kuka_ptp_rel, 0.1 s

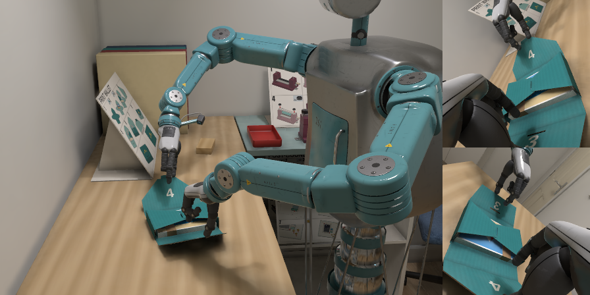R joints 111 41 -129 93 -32 24 116, 527 -140 80, 5 14 -99, 33 93 15, 32, tips 14 14 125, 15 76 126, 7 44 74. L joints 75 49 -84 105 78 -36 -6, 504 107 61, 9 -15 -98, -49 85 -18, 32, tips 13 -13 125, 15 -77 125, 6 -43 74. Torso joints 298. Base. Camera 685 1042 590, -23 -91 -34, -97 25 0

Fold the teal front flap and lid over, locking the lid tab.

R: PTP_REL {A1 2.62, A2 -3.48, A3 -2.80, A4 -0.03, A5 -0.48, A6 -0.10, A7 3.70}
R: GRIP(15.3)
L: PTP_REL {A1 1.32, A2 -1.77, A3 -0.38, A4 -0.54, A5 -1.13, A6 -3.03, A7 2.47}
L: GRIP(15.1)
L: SET_thumb({thumb_x 0.4, thumb_y -1.0, thumb_z -0.1})
